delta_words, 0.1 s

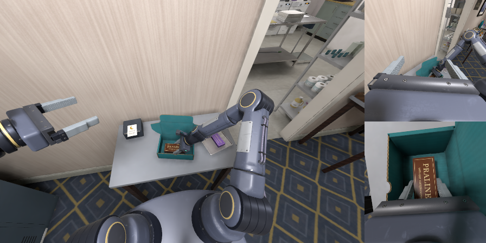R -41 765 412, -60 80 4, 6 0 100, 57. L -277 261 256, 59 25 77, 79 3 -62, 110. Base. Head -12 50. Camera 786, 0 77 64, 100 0 0

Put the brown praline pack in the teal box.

R right 0 tipaway 0 open 13 L right 0 B500500500
